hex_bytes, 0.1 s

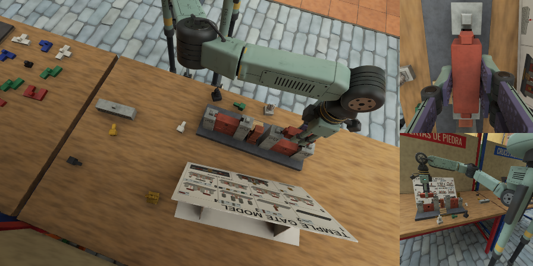R 335 582 229, 0 100 0, -34 0 -94, 28. Base. Camera 761, 4 93 36, 100 -5 0

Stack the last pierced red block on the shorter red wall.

7FF80381D800800800D61800800800
